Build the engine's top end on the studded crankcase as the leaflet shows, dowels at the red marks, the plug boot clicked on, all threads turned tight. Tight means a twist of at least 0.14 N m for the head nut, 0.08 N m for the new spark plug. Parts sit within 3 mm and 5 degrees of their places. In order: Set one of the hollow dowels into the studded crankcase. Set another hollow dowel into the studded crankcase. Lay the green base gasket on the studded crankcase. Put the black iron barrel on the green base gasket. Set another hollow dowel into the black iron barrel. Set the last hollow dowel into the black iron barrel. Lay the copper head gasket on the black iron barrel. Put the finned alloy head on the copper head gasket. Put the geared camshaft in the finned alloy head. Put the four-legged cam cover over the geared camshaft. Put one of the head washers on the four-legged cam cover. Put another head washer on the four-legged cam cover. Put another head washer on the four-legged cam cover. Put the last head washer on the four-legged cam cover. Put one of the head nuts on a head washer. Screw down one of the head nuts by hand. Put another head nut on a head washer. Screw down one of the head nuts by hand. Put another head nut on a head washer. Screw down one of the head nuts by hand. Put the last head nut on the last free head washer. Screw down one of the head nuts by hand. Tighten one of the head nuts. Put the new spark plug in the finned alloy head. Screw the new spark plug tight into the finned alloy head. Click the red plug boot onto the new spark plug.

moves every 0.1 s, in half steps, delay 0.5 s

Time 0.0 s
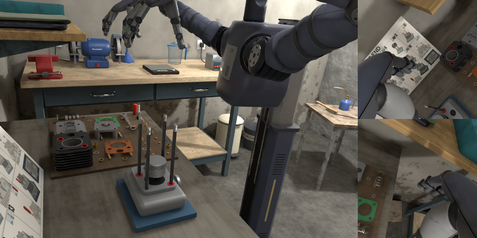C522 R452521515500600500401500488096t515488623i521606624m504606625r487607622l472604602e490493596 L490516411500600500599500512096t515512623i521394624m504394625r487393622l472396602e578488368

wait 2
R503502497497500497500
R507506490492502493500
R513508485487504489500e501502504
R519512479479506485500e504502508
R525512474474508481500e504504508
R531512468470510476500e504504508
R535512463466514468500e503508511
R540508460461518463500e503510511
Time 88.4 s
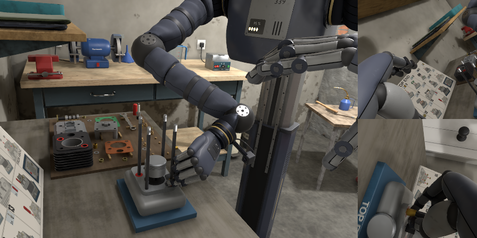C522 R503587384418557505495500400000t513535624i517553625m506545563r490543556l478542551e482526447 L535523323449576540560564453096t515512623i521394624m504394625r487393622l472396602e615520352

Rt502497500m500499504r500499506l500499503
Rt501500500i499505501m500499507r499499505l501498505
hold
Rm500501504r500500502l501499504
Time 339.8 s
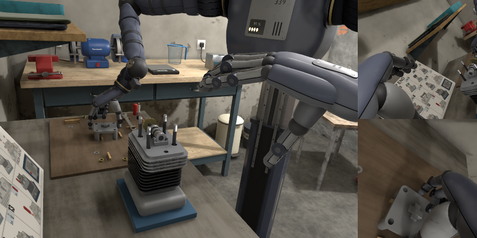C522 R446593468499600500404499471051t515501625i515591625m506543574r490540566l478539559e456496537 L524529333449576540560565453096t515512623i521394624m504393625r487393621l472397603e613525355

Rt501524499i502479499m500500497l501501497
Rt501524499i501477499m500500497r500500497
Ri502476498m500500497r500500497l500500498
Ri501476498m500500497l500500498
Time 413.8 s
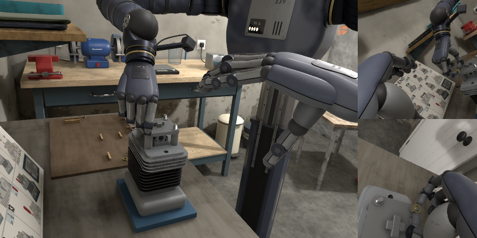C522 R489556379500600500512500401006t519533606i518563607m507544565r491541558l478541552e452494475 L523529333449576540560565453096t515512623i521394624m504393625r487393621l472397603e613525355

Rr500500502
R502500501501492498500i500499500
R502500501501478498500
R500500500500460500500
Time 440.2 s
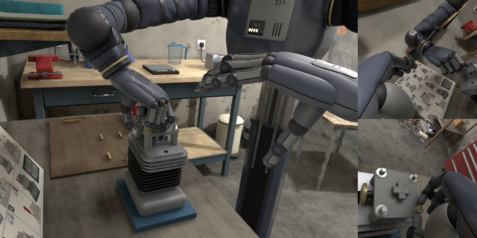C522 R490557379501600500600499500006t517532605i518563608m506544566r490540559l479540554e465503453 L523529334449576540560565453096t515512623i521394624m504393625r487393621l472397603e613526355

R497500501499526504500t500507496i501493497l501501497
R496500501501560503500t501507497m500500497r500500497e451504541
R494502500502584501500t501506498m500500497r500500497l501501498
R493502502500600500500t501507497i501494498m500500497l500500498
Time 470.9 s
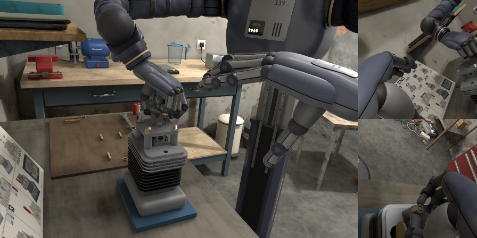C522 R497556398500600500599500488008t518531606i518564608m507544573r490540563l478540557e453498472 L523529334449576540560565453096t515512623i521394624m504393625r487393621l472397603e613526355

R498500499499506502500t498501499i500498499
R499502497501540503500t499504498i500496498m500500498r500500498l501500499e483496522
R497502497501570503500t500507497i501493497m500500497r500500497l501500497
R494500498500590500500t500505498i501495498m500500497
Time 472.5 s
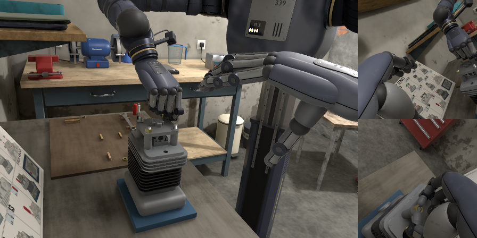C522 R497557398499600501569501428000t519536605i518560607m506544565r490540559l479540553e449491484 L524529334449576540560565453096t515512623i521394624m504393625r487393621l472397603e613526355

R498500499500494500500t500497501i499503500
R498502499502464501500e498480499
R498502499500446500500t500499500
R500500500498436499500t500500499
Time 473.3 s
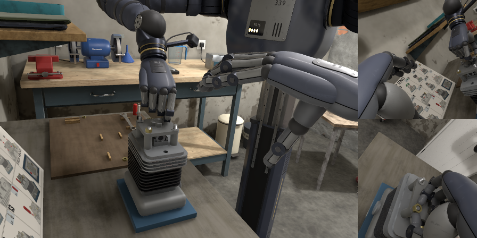C522 R496557398500600501528501404005t519533606i518562607m506544564r490540558l478540553e448493488 L524529334449576540560565453096t515512623i521394624m504393625r487393621l472397603e613526355

R502502501501400498500e523524427
R503500499498392499500i500499499
R503498499498390499500
R503498499500394500500e546502414
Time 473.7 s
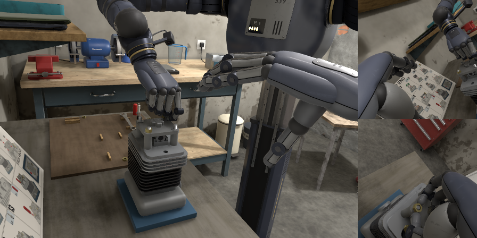C522 R496557398499600501576501434005t519533605i518563608m506544564r490540558l478540553e449491484 L524529333449576540560565453096t515512623i521394624m504393625r487393621l472397603e613525355

R502500501502402501500t499500501i500501500m500500505r500500504l501499503
R501500503499422502500i500499500m500500510r500500508l501499507e538488439
R501502503499446502500t499503499i500497499m500500507r500500506l501500505
R499500502499480502500t500507498i501494498m500501500r499501500l500501500
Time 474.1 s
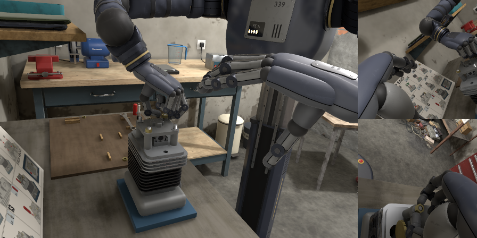C522 R497557398500600500600500494005t519533605i518563607m506544564r490540558l478540553e453497471 L523529334449576540560564453096t515512623i521394624m504393625r487393621l472397603e613527355

R498502499501516503500t499508497i501493497m500500497r500500497l501500497
R499502497501550503500i501495498m500500497r500500497l501500497
R499502497499578502500m500500497r500500497l501501498e464504556
R496502499500596500500i501494498m500500497l500500498
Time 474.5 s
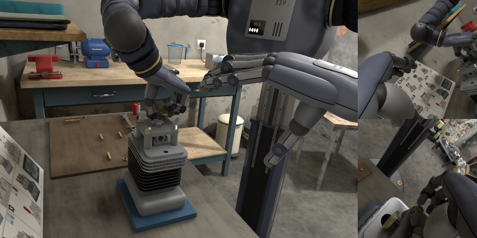C522 R498557398501600500577499564005t519533606i518563607m506543571r491540564l479539557e462497454 L524529333449576540560565453096t515512623i521394624m504393625r487393621l472397603e613526355

R494502498500604500500m500500497r500500497l500500498e455500589
R494502498500610500500t500506497i501493497m500500497r500501497l500500498
R494502498499612502500m500500497e465476585
R494502498500600500500
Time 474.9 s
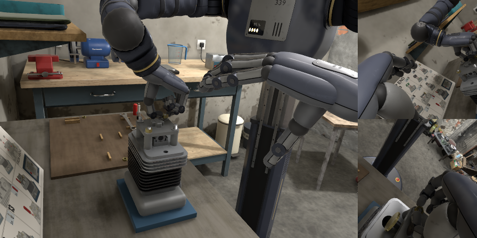C522 R497556398500600500588500547001t518536605i518561606m507544569r490540561l479539555e461497456 L524529334449576540560565453096t515512623i521394624m504393625r487393621l472397603e612526355

R492502498498584499500m500501498r499501499l500501499e486458546
R492502498499574502500e490448531
R494502498499568502500
R496502501498564499500r500501499l500501499e494490519
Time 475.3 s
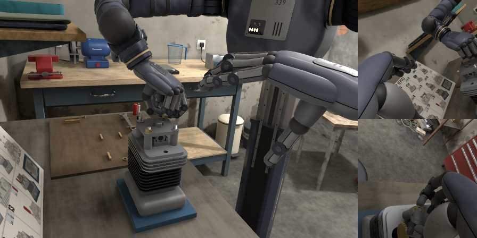C522 R497556398500600501596500471001t519537605i518561607m507544565r490541558l479540553e453497473 L524529334449576540560565453096t515512623i521394624m504393625r487393621l472397603e613526355

R496502501498562499500e496528520 Le501496498
R494502498500558500500t500503499i501497499e498542514
R494502498500548500500t500501500i500501500r500499501l500499501
R495502496499532502500t500498500i500502500
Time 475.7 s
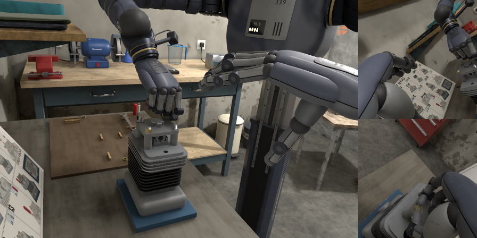C522 R497556398500600501561501421001t519536605i518561607m507545563r490542557l479541552e449487484 L524529334449576540560565453096t515512623i521394624m504393625r487393621l472397603e613525355

Rt500497501i499503500
hold
R496502499
Ri499503501
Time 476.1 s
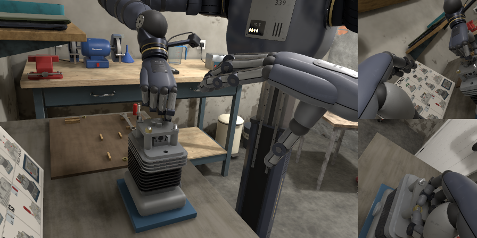C522 R497556398501600500522500402001t519536605i519561607m507545563r490542556l478542551e448490488 L524529334449576540560565453096t515512623i521394624m504393625r487393621l472397603e613526355

Rt500500499i499503501
hold
Ri499504501
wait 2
R496504499503484499500t500501500
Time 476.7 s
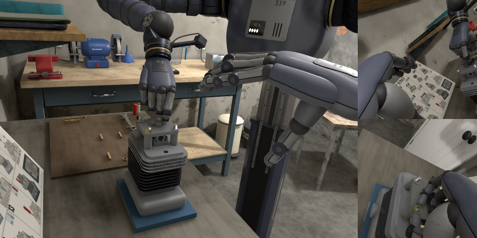C522 R497556398500600500512500401005t519533605i518563606m507545563r490541557l478541552e448492488 L524529334449576540560565453096t515512623i521394624m504393625r487393621l472397603e613526355

R496504499503466499500i499502502
R498504499502452501500e500470494
R500502500500440500500
R501498498501434498500t499498501i500498500m500499504r500500502l501500502
R501498498501432498500t499497501m500498507r500499504e505532483
R503498499500428500500m500499509l501499505
R502502501498422499500r500498503l500499503
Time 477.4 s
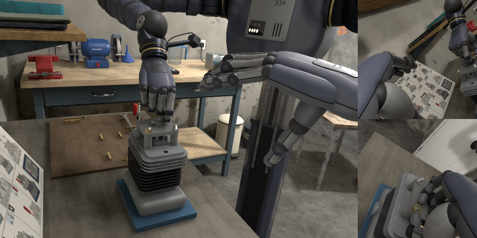C522 R496557398500600500528500404006t519534605i517565607m507545563r490541557l478541552e448491488 L524529334449576540560565453096t515512623i521394624m504393625r487393621l472397603e613526355

R500502500498410499500m500501504r500499503l500500503
R503500499500396500500l500500502
R503498499500390500500r500500502
R503500499500392500500i500499499r500501501e542502406
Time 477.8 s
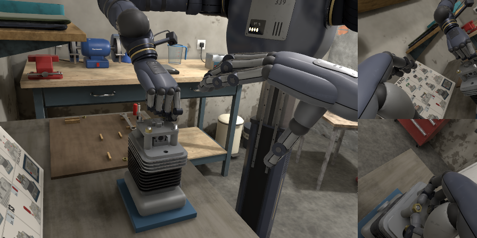C522 R496557398500600501566501425006t518533606i518564608m507543566r490541559l478541553e449491485 L524529333449576540560565453096t515512623i521394624m504393625r487393621l472397603e613525355

R504500501500398500500r500501501
R502498501502408501500t499505500m500500501r500501502l501499502
R501500503501430503500t499502499i500498499r500500501l501499501e536492446
R499500502499458502500t500504498i501495498m500500498r500500499l500500499
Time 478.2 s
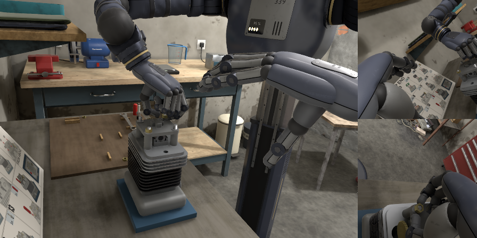C522 R497557398500600500598500482008t518531606i518564608m507544573r490539563l478540557e453498474 L523529334449576540560565453096t515512623i521394624m504393625r487393621l472397603e613525355

R500502500499496502500t499502500i500496500m500500501r500500501l500501500
R499504497501530503500t499501501i500499501r500500501l500500501
R497504497501562503500t499500500i500499500m500500501r500500501l500500501e472502542
R496502499499584502500t500503498i501496498m500500497r500500497l500500497
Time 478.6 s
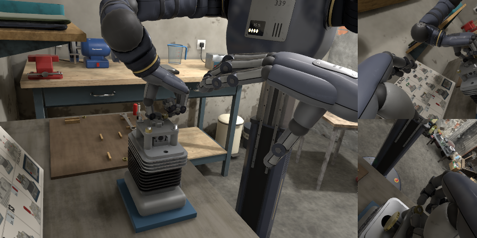C522 R498557398501600501580499560005t518533606i518563607m507544574r490540565l479539559e462499456 L524529333449576540560565453096t515512623i521394624m504393625r487393621l472397603e613526355

R496500501499600502500l501500497e453500582
R494500500499608502500t501504498i501495498m500500497r500500497
R494500500500610500500t501505498i501495497m500500497r500500497l501501498e460488594
R494500500498608499500i501494497m500500497l500500498
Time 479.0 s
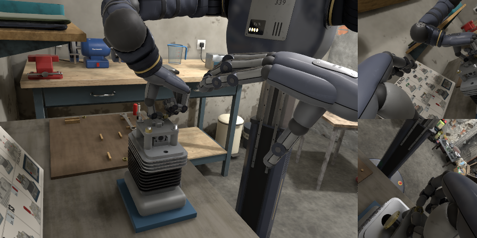C522 R497557398501600501583499555003t518535606i518561607m507543574r490540566l479539560e463498454 L524529333449576540560565453096t515512623i521394624m504393625r487393621l472397603e613525355

R494500500498594499500t501506498i501492497m500500497r500500497l500500498e477464566
R494500500497580501500m500500497r500500497l500500498
R494500500497572501500m500500497l500501498
R496500501498568499500m500500497r500501498l500501498
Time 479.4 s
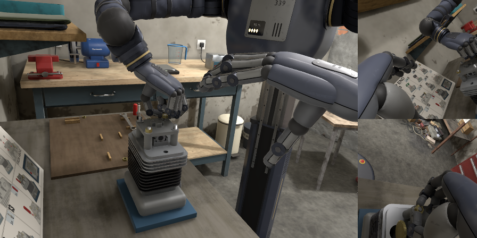C522 R497557398499600501599501484001t518536605i519560607m507544571r490540563l479539557e454498470 L524529334449576540560565453096t515512623i521394624m504393625r487393621l472397603e613526355

R496500501500566500500m500500497r500501498l500501498e498506520
R496500501500562500500t500504498i501495498m500500499e499536516
R496500499497554501500t500501499i500499499m500500501r500500501l500500501
R496500499497538501500t500499500i500501500m500500502r500499501
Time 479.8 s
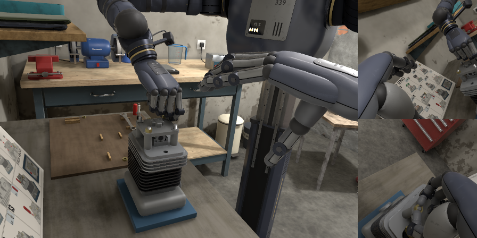C522 R497557398500600501567501426000t519537605i518560607m507544567r490540559l479540554e449491484 L524529334449576540560565453096t515512623i521394624m504393625r487393621l472397603e613525355

R496500499500504500500t500498500i500502500r500499501
R496502499502472501500t500498500i500503500
R498502499502450501500e500474494
R500500500501438498500
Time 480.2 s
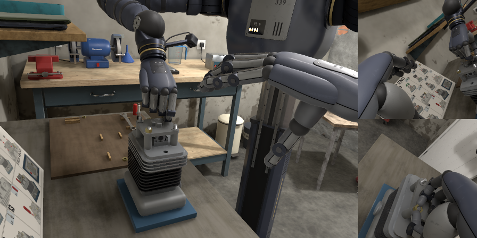C522 R497557398500600501526501403001t519536605i519560607m507544564r490541557l478541552e448492488 L524529334449576540560565453096t515512623i521394624m504393625r487393621l472397603e613525355

R500498500499432497500
R501500498498428499500m500500502r500500502l500499501e505508476
R503498499498424499500i500499500
R503498499500418500500
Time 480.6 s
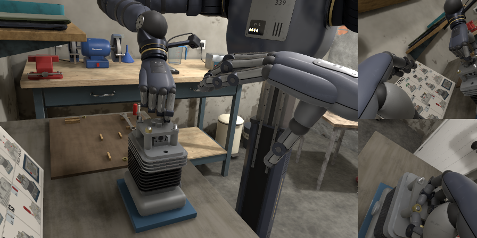C522 R496557398500600501529501404004t519534606i518562607m507544566r491540558l478541553e448494488 L524529334449576540560565453096t515512623i521394624m504393625r487393621l472397603e613525355

R502500501500404500500t499499500
R502500501501394498500i500498500e529520419
R503500499501390498500
R503500499500392500500i500498499e544498407
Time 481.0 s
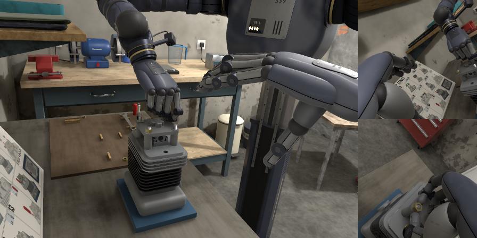C522 R496557398500600501568501426006t519533606i518564607m507544566r491540559l478540553e449492485 L524529334449576540560565453096t515512623i521394624m504393625r487393621l472397603e613525355

R504500501500400500500
R501500503500416500500t499500501i500499500m499500507r499501506l501499506
R501500504499438502500t499503499i500497499m500500506r499501505l501499505
R499500504499470502500t500506498i501495498m500500501r500501501l501500501
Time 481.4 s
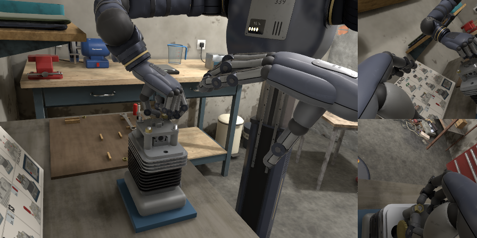C522 R497557398500600500600500498006t519532606i518564608m507544568r491540560l478540554e453497472 L524529334449576540560565453096t515512623i521394624m504393625r487393621l472397603e613525355

R500500500499506502500t500509496i501492496m500500497r500500497
R501502498502540501500i501494497r500500497e485500522
R499502497502570501500t500503499i501496499m500500497r500500497l501500498
R497502497499590502500m500500497r500500497l501501498e458498567
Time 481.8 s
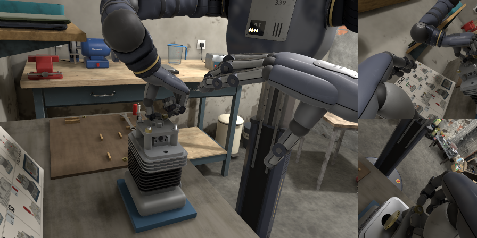C522 R497557398501600500579499562006t518532606i518562607m506543571r490540563l479539557e462497455 L524529333449576540560565453096t515512623i521394624m504393625r487393621l472397603e613526355

R494502498499602502500m500500497l500500498
R494502498500610500500t499503499i500495498m500500497r500501497l500500498
R494502498498612499500t500504498i501494497m500500497l500500498e462486595
R494500498498604499500t500505498m500500497r500501497l500501498
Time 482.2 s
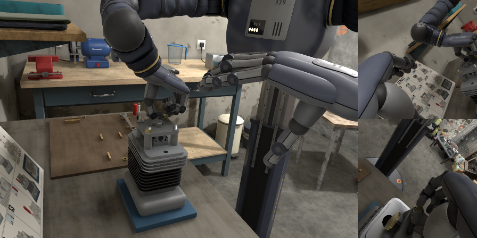C522 R497557398500600501586499551001t519536605i518560607m506543570r490540562l479539556e462497455 L524529334449576540560565453096t515512623i521394624m504393625r487393621l472397603e613525355

R494500498498588499500m500501498e481454555
R494500498498578499500r500501498l500501499
R494500498498572499500m500501499l500501499
R494500498498566499500r499501499e494480519
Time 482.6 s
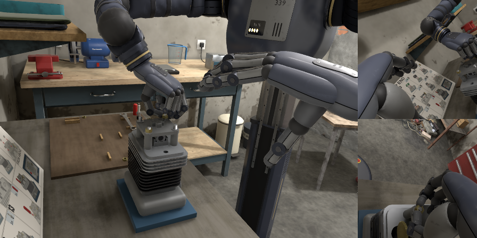C522 R497557398499600501597501477000t518536605i518560607m506544566r490541559l479540554e453497472 L524529334449576540560565453096t515512623i521394624m504393625r487393621l472397603e613526355

R494502498500564500500r499501499e497516518 Le501496498
R494500498500560500500t500503499i500496498r500501500e497538516
R492500498497552501500t500501500i500499500r501500500
R493500496497538501500t500499500i500501500
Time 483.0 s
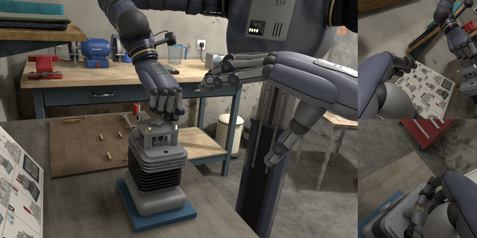C522 R497557398500600501564501423001t519537605i519560607m506544563r490542556l478541552e449489484 L524529334449576540560565453096t515512623i521394624m504393625r487393621l472397603e613526355

Rt500498500i500503500
R496500499500506500500t500498500
hold
Rt500499500i500503501
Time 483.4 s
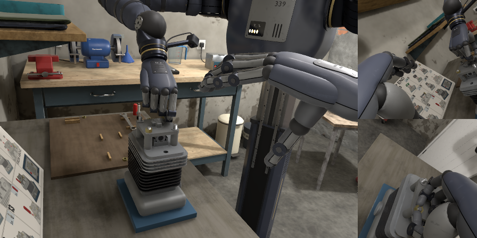C522 R497557398501600501529501404001t519536605i519560607m506545563r490543556l478541551e448490487 L524529334449576540560565453096t515512623i521394624m504393625r487393621l472397603e613526355

hold
Ri499503501
Ri499503501
Ri499503501
